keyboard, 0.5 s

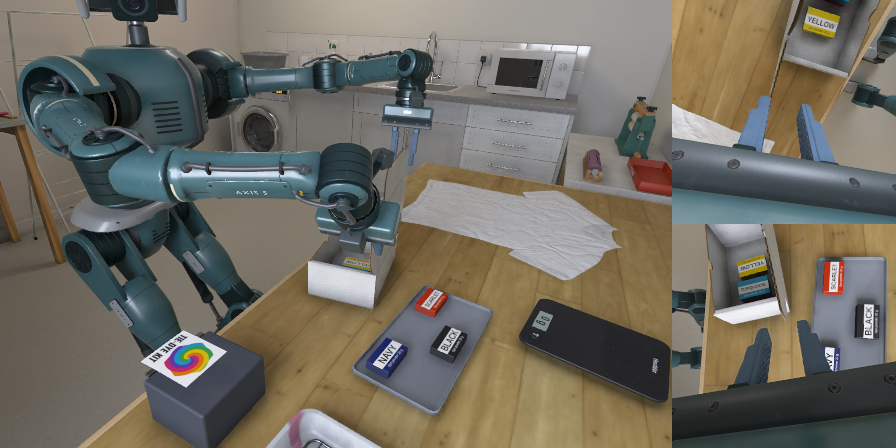R 60 314 568, 21 77 60, 95 0 -33, 29. L 164 272 913, -6 98 -20, -96 -1 27, 30. Base. Camera 506, 1 44 90, 100 -3 0

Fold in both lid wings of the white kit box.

L> d9 f2 w1 e3
